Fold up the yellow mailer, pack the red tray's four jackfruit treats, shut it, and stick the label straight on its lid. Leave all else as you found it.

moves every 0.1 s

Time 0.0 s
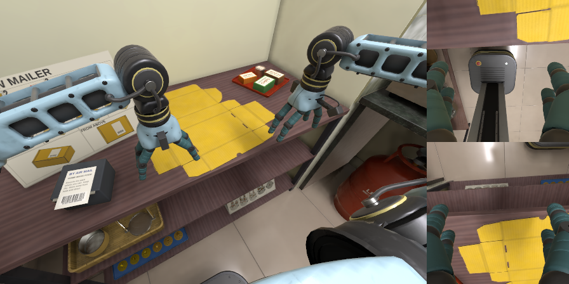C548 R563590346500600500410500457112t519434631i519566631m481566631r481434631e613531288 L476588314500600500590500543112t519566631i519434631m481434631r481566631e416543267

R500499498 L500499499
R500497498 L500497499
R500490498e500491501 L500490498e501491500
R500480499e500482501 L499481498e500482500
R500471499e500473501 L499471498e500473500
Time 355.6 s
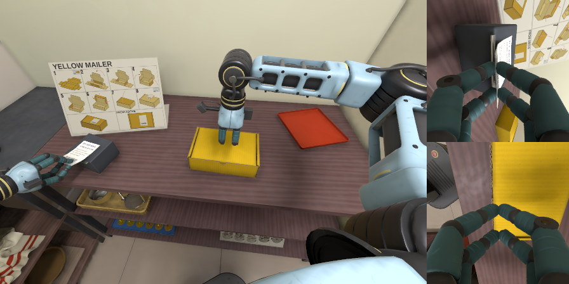C548 R515600342500600500514500599000t519494630i519507630m481508630r481495630e589546317 L381619334532542585515409540000t519504631i519492631m481494631r481506631e384574217

L490466472
L490465469
L488468467
L487471464
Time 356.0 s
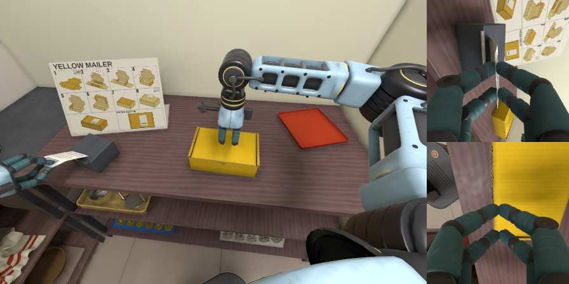C548 R515600342500600500514500599000t519494630i519507630m481508630r481495630e589546318 L378609326531543585515410540000t519504631i519492631m481494631r481506631e382567207

L486476461
L486479458
L486482460
L487484464
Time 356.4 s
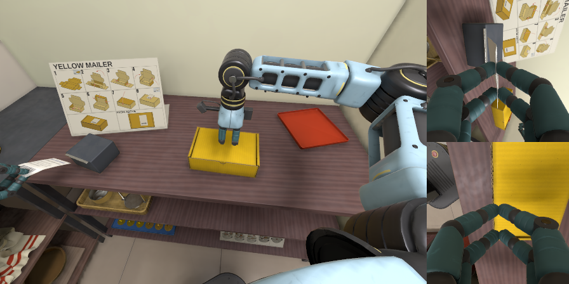C548 R515600342500600500514500599000t519494630i519507630m481508630r481495630e588546318 L373602313531542585515409540000t519504631i519492631m481494631r481506631e382561196

L498489475
L516493489500500500500t500495498i500510496r500490496
L536497503499499500500
L553500512498498500500
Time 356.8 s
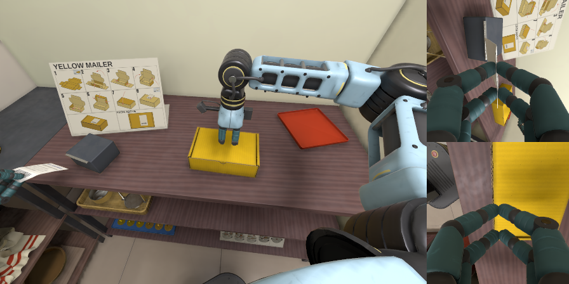C548 R515600342500600500514500599000t519494630i519507630m481508630r481495630e589546318 L378599309531543585515410541000t519504631i519492631m481494631r481506631e383558190

L564501517
L570501518499498500500
L572500518499498501500
L572499518499497500500
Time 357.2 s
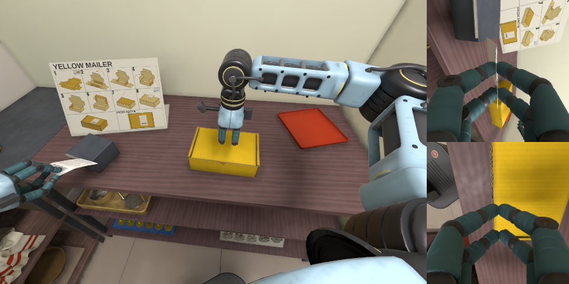C548 R515600342500600500514500599000t519494630i519507630m481508630r481495630e588546318 L399600314528545585514411543000t519504631i519492631m481494631r481506631e382559192

L572498519499498500500e495504528
L572499519499498500500
R503500504499500500500 L572499519499498501500
R507500513498500500500 L571500519499497501500
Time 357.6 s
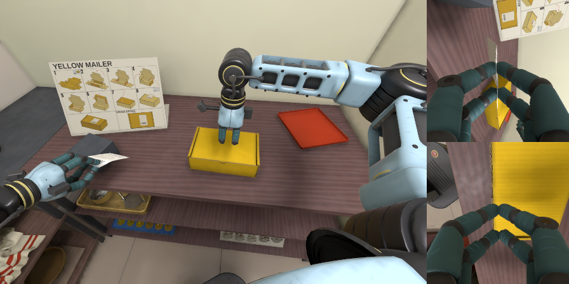C548 R515599342500600499514501599000t519494630i519507630m481508630r481495630e588546318 L421600321526547584514412545000t519504631i519492631m481494631r481506631e381561202

R511500525496500501500 L570499519500496500500
R515501535495500501500 L569498519500496500500
R518501542494500501500 L569498519500496500500
R520501545494500501500 L570499519499496500500e523531561
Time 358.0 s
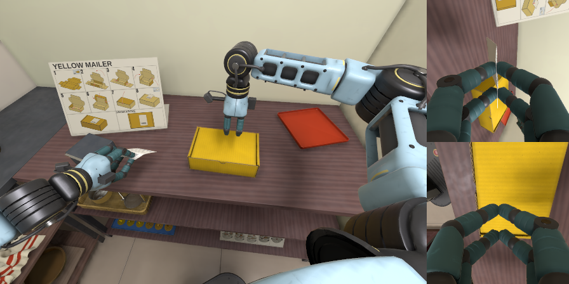C548 R520600353499600493514507599000t519494630i519507630m481508630r481495630e587547319 L443600327523548585512412547000t519504631i519492631m481494631r481506631e383571218

R521501546494500501500 L570500519e529528562
R520501545493500501500i500497499 L570500518499497500500e535525562
R519501543494500501500 L570500517499497500500e541523561
R516501537495500501500 L570500517499497500500e547520559
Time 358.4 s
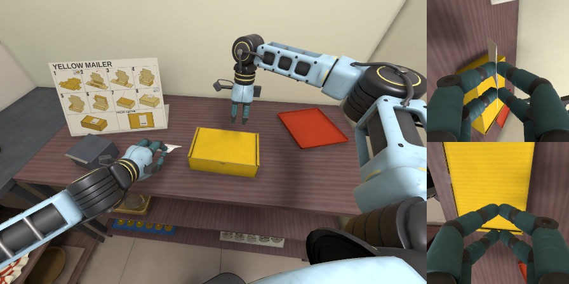C548 R526601368497599485514515598000t519494630i519508631m481508630r481495630e582547321 L465601334520549585511413548000t519504631i519492631m481494631r481506631e393580237

R513501528497500500500 L570501517499497501500e549507559
L571501517499497501500e550490560
L570500517499497501500e551480557
L570500517e556480551
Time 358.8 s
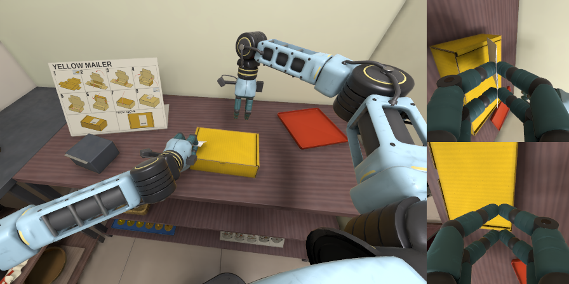C548 R528601373497598483514517597000t519494630i519508631m481508630r481495630e578548322 L488602340516551585509414550000t519504631i519492631m481494631r481506631e409580256

L569500518499498500500e562485543
L569500518498498500500e566483538
R499499499 L565500516498498500500e564477532
L558501514498498501500e558469526
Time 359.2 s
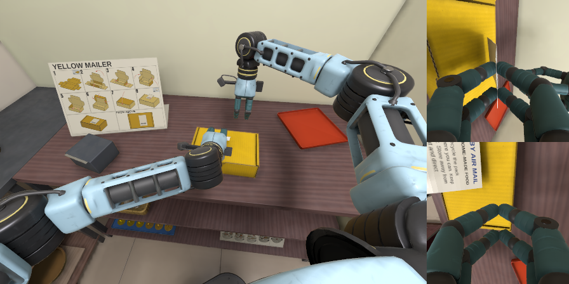C548 R528601373498599483514517598000t519494630i519508631m481508630r481495630e578548322 L507602345514552584508415552000t519504631i519492631m481494631r481506631e429575269

L543500510e545471518
L525499506500499500500e528480510
hold
hold
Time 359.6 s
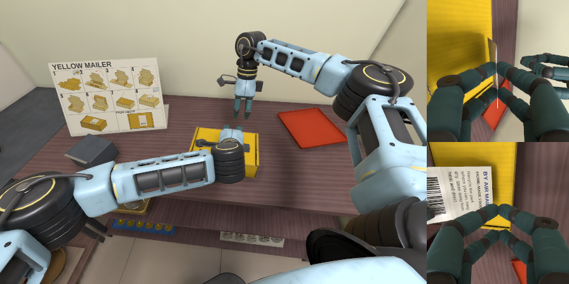C548 R528601373498599483514517598000t519494630i519508631m481508630r481495630e577548322 L518602348512553584508415552000t519504631i519492631m481494631r481506631e440567274

hold
hold
hold
hold
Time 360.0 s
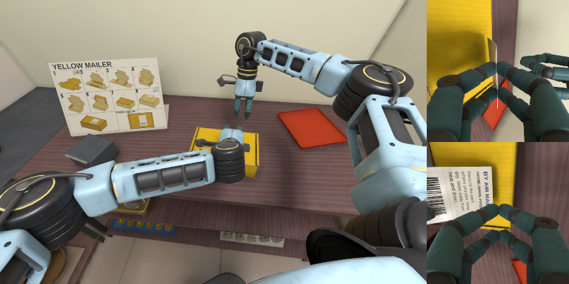C548 R528601373498599483514517597000t519494630i519508631m481508630r481495630e577548322 L518602348513553584508415552000t519504631i519492631m481494631r481506631e440567274

R499498498 L498500498
hold
hold
hold
hold
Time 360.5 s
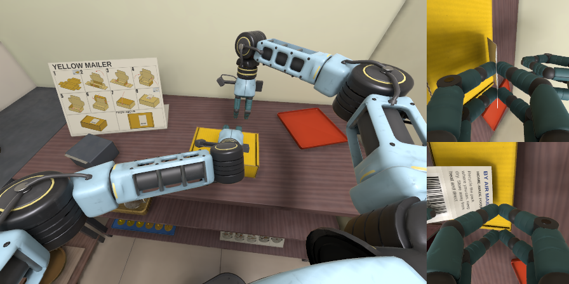C548 R528601373498599483514517598000t519494630i519508631m481508630r481495630e577548322 L518602348513553584508415552000t519504631i519492631m481494631r481506631e440567274

L500501503
R499500498 L500504507500499500500e507495502
R495506498 L501507511e510491503
R491512497 L501510513500498500500e511493502
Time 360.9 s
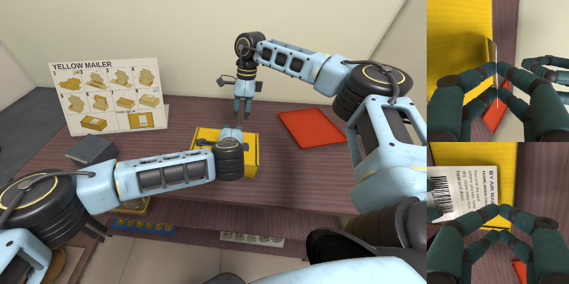C548 R527602373498599483514517597000t519494630i519508631m481508630r481495630e577548322 L518604351512553584508415552000t519504631i519492631m481494631r481506631e441566274

R487519496 L501513508499499500500
R485522495 L500516502497499500500
R486525494 L499518495496500500500
R488526494 L498519492
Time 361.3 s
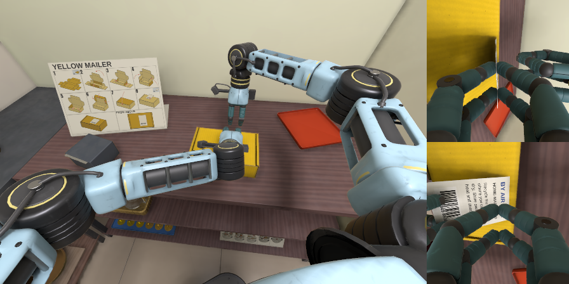C548 R523608372498599483514517597000t519494630i519508631m481508630r481495630e575550323 L518608352511555583507416554000t519504631i519492631m481494631r481506631e443566274

R491526493 L498517491497500501500
R494525494 L499515491
R496519495 L499509494t500496498i500510495r500490495
R498514496
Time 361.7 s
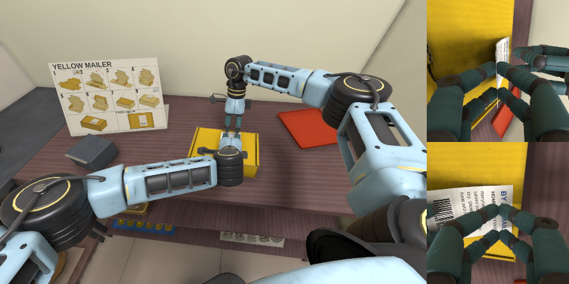C548 R521617371498599483514517597000t519494630i519508631m481508630r481495630e574553324 L518614350511557581508418557000t519504631i519492631m481494631r481506631e443569274

R499511496 L499501498
R499511497
R500510497
R500509498
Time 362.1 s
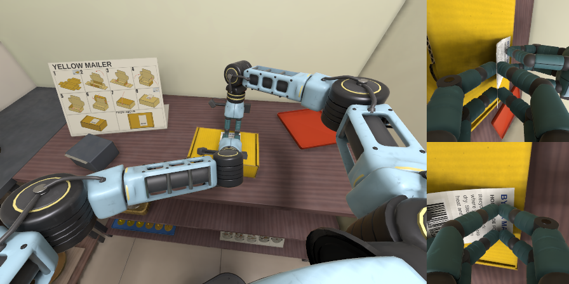C548 R521620370498599483514517597000t519494630i519508631m481508630r481495630e574555324 L518614350511557581508418557000t519505631i519493630m481494631r481506631e443569274

hold
hold
Ri500497499
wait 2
R500503498i500498499m500498499
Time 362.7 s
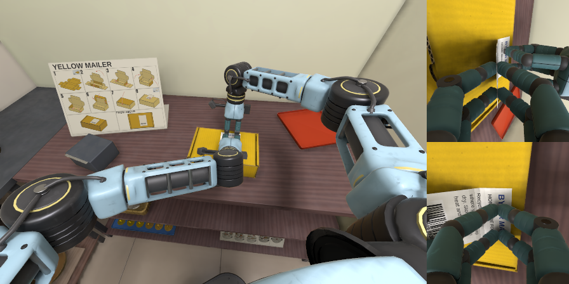C548 R521621370497599483514517598000t519494630i519507630m481507629r481494630e574555324 L518614350510557581508418557000t519505631i519493630m481494631r481506631e443569274

R500505498
R500506498
R499507498
Rm500499500r500503499
R499507497t500502499i500499500
R500507497499500500500
Rt500502499
hold
Rt500502499
Ri500501500
R499507497
Rt500502499 Lt500496499i500507497m500508496r500493497
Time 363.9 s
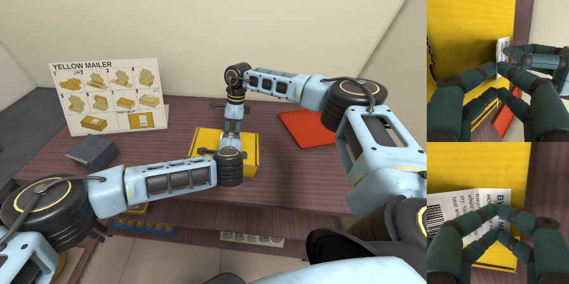C548 R521621371497599484514517598000t519493630i519506628m481506628r481494631e574555324 L518614350510557581508418557000t519505631i519493630m481494631r481506631e443569274

Rm500500501 Lt500499500i500502499m500503499r500498499
R499508497t500501500 Lt500501500i500499500m500499500r500501500
Rr500503498 Lt500503500i500497500m500497500r500503500
Lt500505500i500495500m500495500r500505500
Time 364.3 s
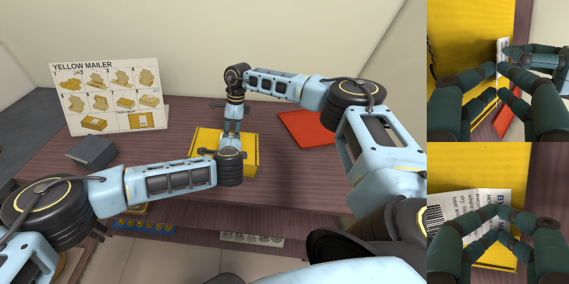C548 R521621371497599484514517598000t519493630i519506628m481506628r481494630e573555324 L518614350510557581508418557000t519507631i519490631m481491632r481507631e443569274

Rm500501501 Lt500512500i500488500m500489500r500511500
Rm500501501 Lt500510500i500490500m500489499r500509500
Rt500512494i500486493m500487493r500518490 Li500494501m500490499
Rt500521487i500473483m500473483r500531479 Li500500501m500493499
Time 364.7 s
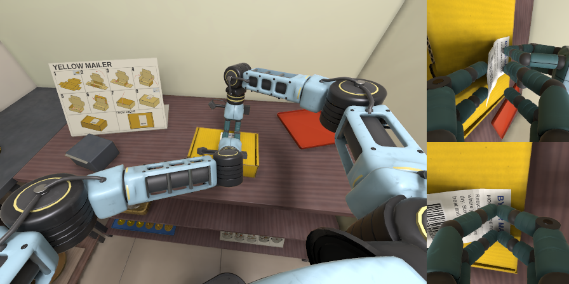C548 R521622371497599483514517598000t519493630i519506628m481506628r481494630e573556324 L518614350510557581508418557020t519517631i519481631m481481631r481516631e443569274

Rt500526483i500467475m500467476r500537471 Li500502500m500496499
Lm500499499
R500507499t500499502i500505504m500505504r500499502 Lm500501499
R500508499i500504504m500504504 Lm500502499
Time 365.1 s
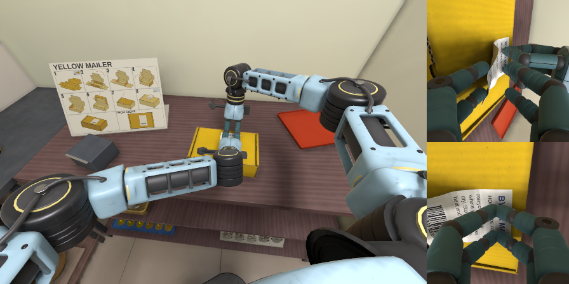C548 R521622371497598483514517597000t519495629i519504627m481504627r481495629e573556324 L518614350510557582508418556019t519518631i519482631m481478631r481517631e443569274

Rt500500502r500500502 Lm500503499
Ri500502503m500502503 L500500498m500504500
Rt500503500i500501502m500501502 L499500492m500504500
R500509499i500500502r500503500 L497500485499501500500m500504500
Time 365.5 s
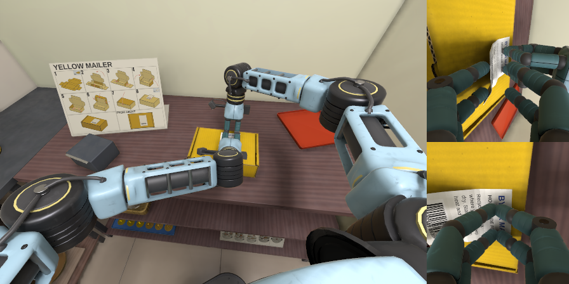C547 R521621371497599483514517597000t519493632i519504629m481504629r481493632e573556325 L517614350510557582508418556019t519518631i519483631m481480631r481517631e443569275

Rt500507497i500496499m500497499r500509496 L496500476499502499500
R500508498t500518491i500482490m500482490r500525486 L496501467m500504499
Rt500527483i500470477m500470478r500537473 L497503460m500503498
Rt500529481i500467474m500468475r500540469 L494506464500501500500m500500499e484502497
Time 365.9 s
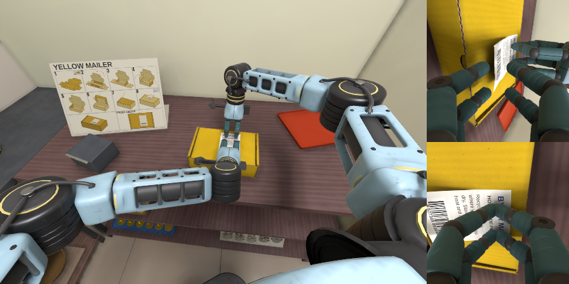C547 R521621371497598483514517597000t519494631i519503629m481503629r481494631e574556325 L516615340512557581508418556019t519518631i519483631m481484631r481517631e438570274

L495509471m500499500e489496499
Rm500468475r500538470 L496510476e493490501
R501508499 L497507484e497490502
Ri500468474
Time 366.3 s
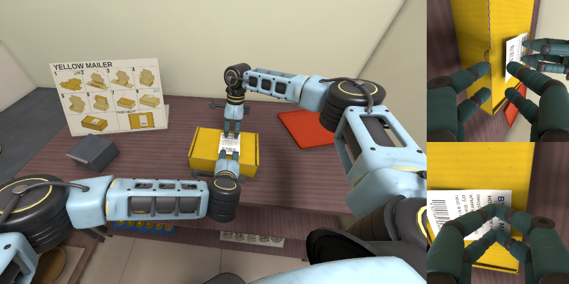C547 R521621371497598483514518597000t519494631i519503629m481503629r481494631e573556325 L515617333512557581508418556019t519518631i519483631m481483631r481517631e436568274

hold
R501509500
hold
hold
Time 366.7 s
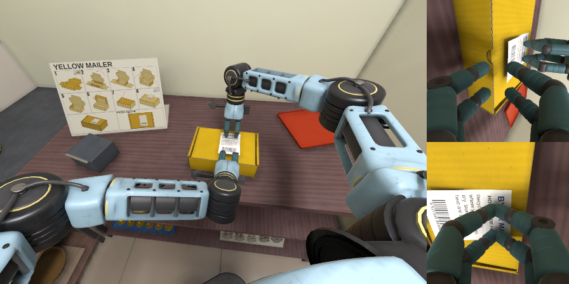C547 R521621371497598483514518597000t519494631i519503629m481503629r481494631e573556325 L515617333512557581508418556019t519518631i519483631m481483631r481517631e436567274

hold
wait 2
L500501502
hold
hold
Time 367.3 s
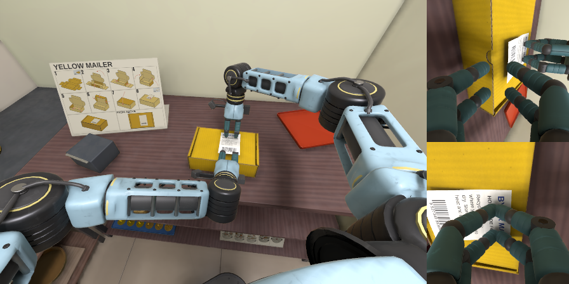C547 R521621371497598483514518597000t519494631i519503629m481503629r481494631e573556325 L515618333512557581508418556019t519518631i519483631m481483631r481517631e436567274

hold
hold
L500515499
L500530498e505512498
L500542501e510510499
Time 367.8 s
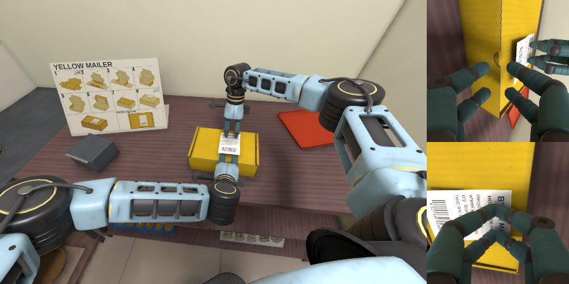C547 R521621371497598483514518597000t519494631i519503629m481503629r481494631e573556325 L515623333512557581508418556019t519518631i519483631m481483631r481517631e436569274

L500544505e517502502
L500532506e513498502
L500518504
hold
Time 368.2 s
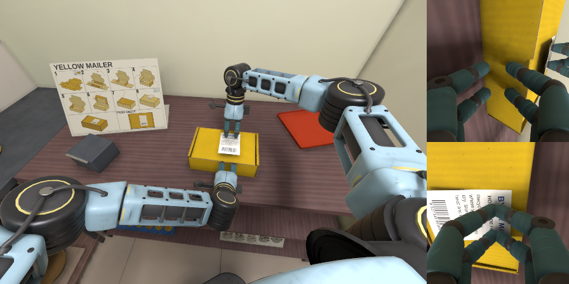C547 R521622371497598483514518597000t519494631i519503629m481503629r481494631e573556325 L515633334512557581508418556018t519516631i519483631m481483631r481517631e441570275

Lr500501500
hold
hold
R501508497
R500506491 Lt499502500
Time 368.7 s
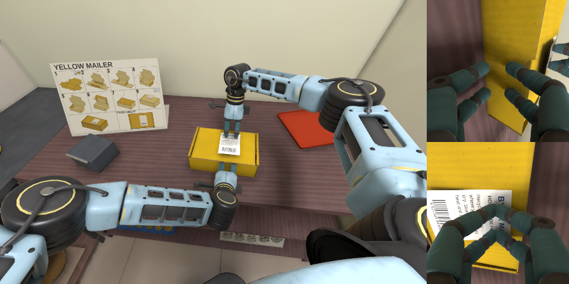C547 R521622371497598483514518597000t519494631i519503629m481503629r481494631e573556325 L515633334512557581508418556018t519516631i519483631m481483631r481517631e441570275

R499505485
R498505477 Lr500502501
R497504473 Lt500503501
R496504471
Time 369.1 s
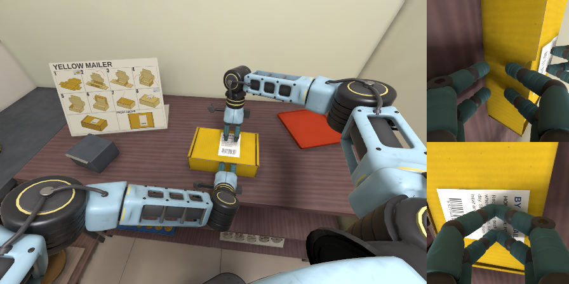C548 R520622366497599483514517598000t519494631i519503629m481503629r481494631e577555323 L515633334512557581508418556017t518516630i519483631m481483631r481516630e441570274

R496504471 Lr500503501
R496504471 Lt500504502r500504501
R496504471 Lr500504502
R496504470
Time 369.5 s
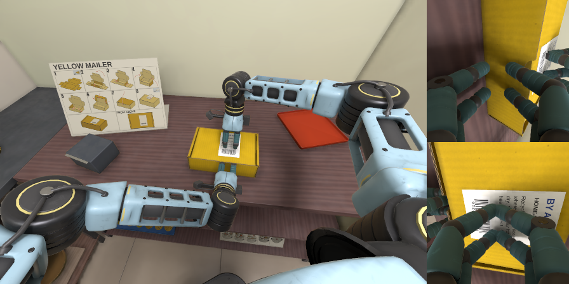C548 R519622357497599484514517598000t519494631i519503629m481503629r481494631e581555322 L515633334512557581508418556017t518516631i519483631m481483631r481516631e441570274

R496504472 Lr500504502
R497504475
R498503481 Lt500505501r500505501
R498503488
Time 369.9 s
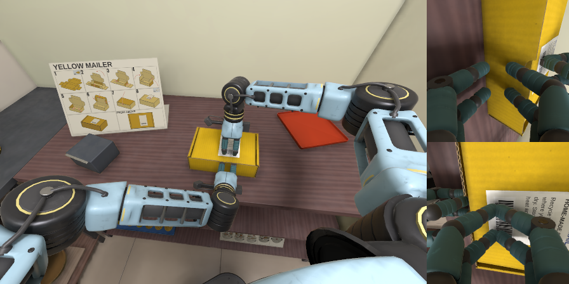C548 R518622349497599483514517598000t519494631i519503629m481503629r481494631e584555320 L515633334512557581508418556018t518517631i519483631m481483631r481516631e441570274

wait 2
Lt500505502
R500503498
R500501498t500526483i500468475m500469476r500537471 L499499501t500511501i500495500m500494500r500511501
R501490498t500516489i500479485m500479485r500526482 L493496497t500512501r500512501
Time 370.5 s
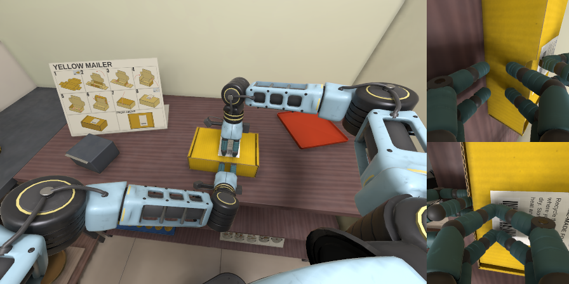C548 R517622348497599483514517597000t519494631i519503629m481503629r481494631e585555320 L515633334512557581508418557018t519517631i519483631m481483631r481517631e441570274

R502477499t500495498i500504498m500504499r500500496 L485493494t500513501r500512501e484490500
R510462500t500481500i500523502m500523502r500480500 L473490493499500500500r500510501e474485499
R519453500t500479501i500525503m500524503r500478501 L463489495498500500500r500506500
R528449500 L457489498t500499500r500497499
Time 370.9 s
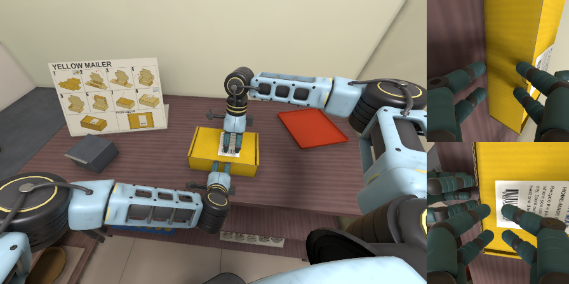C548 R520613348497599483514517597021t519480631i519517630m481517630r481482631e587552318 L509631331512558581508418557035t518529632i519478631m481477631r481529632e434566273

R534450501m500511501 L455490501498500501500t500495499r500494499
R534456502 L459491502498500501500t500494499
R529463501 L465493502t500495499r500496500
R519476500 L477494501
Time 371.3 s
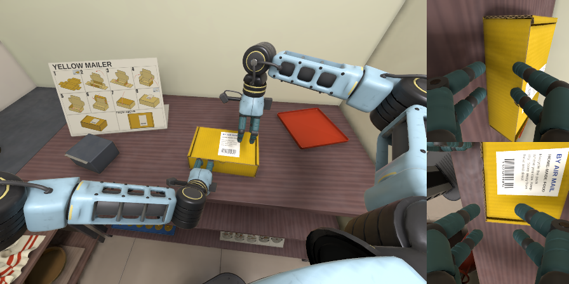C548 R530599349497599483514517597040t519472631i519528631m481528631r481472632e595549314 L495628332512560579509420559030t518524631i519478631m481477631r481524631e422562270

R510487499
Lr500499500
R501498499
L499500499
